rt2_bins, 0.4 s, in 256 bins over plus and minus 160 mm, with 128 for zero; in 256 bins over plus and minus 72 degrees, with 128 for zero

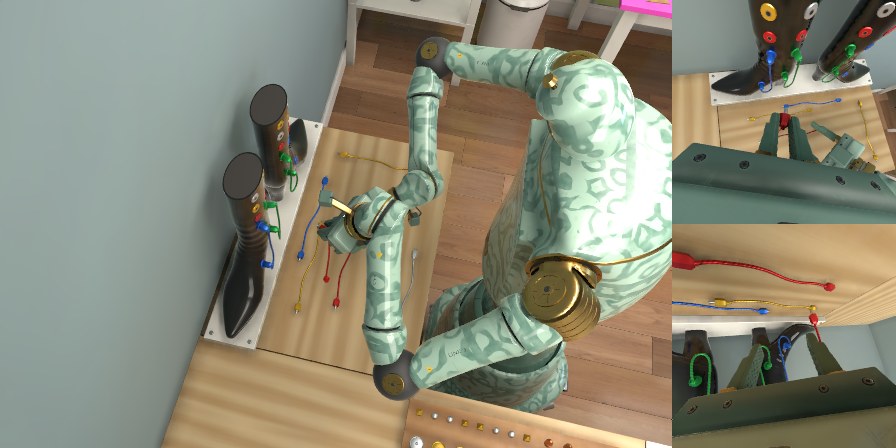R 458 31 114, 67 47 -57, -57 82 0, 60. L 490 112 281, 54 -21 -82, -36 -93 0, 14. Base. Camera 348 730 1459, 9 -47 -88, -97 -22 2

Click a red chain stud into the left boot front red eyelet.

0 140 181 123 128 128 128 115 128 125 155 128 128 129 255 128 128 128
